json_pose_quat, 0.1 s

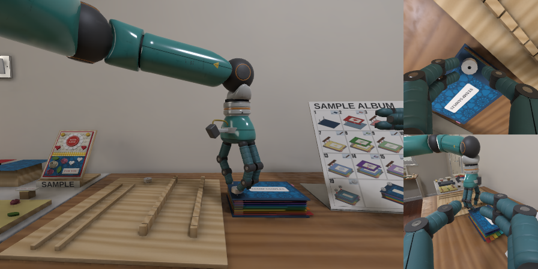R 631 -15 214, -21 98 0, 98 21 0, 26, tips 0 -22 145, 12 21 147, -12 21 146. L 579 245 74, 1 -1 -100, 34 94 -1, 32, tips 0 25 145, 12 -24 146, -12 -24 146. Base. Head 36 4. Camera 173 53 214, 81 58 -8, 58 -81 0
{"right": {"position": [0.631, -0.015, 0.214], "rotation": [0.550, -0.442, -0.551, -0.444], "gripper": 0.026, "thumb": [0.000, -0.022, 0.145], "index": [0.012, 0.021, 0.147], "middle": [-0.012, 0.021, 0.146]}, "left": {"position": [0.579, 0.245, 0.074], "rotation": [0.004, 0.175, 0.985, -0.004], "gripper": 0.032, "thumb": [0.000, 0.025, 0.145], "index": [0.012, -0.024, 0.146], "middle": [-0.012, -0.024, 0.146]}, "base": [0.000, 0.000, 0.000], "head": [0.620, 0.077]}

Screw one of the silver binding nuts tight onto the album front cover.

{"right": {"position": [0.631, -0.014, 0.214]}, "left": {"position": [0.578, 0.245, 0.074], "rotation": [0.001, -0.062, 0.998, -0.006], "middle": [-0.012, -0.023, 0.146]}}
